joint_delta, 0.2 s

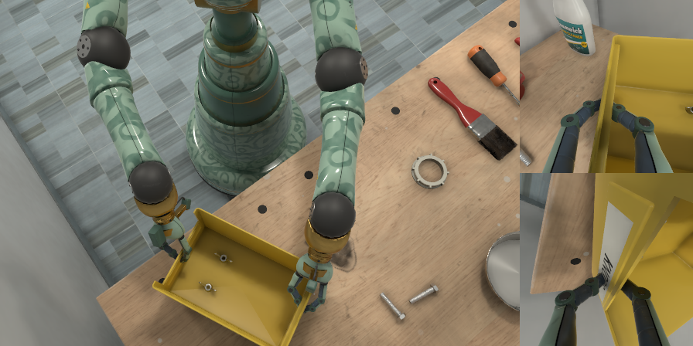R joints 68 3 -60 46 43 -55 -40, 604 7 952, 56 23 -80, 9 94 34, 0, tips 0 -4 94, 0 3 96. L joints 63 19 -24 44 -142 50 -104, 658 230 1005, 76 -12 -64, -21 -97 -7, 0, tips 0 2 95, 0 -5 97. Torso joints 438. Camera 688 177 1775, -30 -6 -95, -14 99 -2

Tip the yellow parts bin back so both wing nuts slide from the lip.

R521519485597480397555500t500522483i500467465 L473527547575523570503500t500476481i500534465 T499
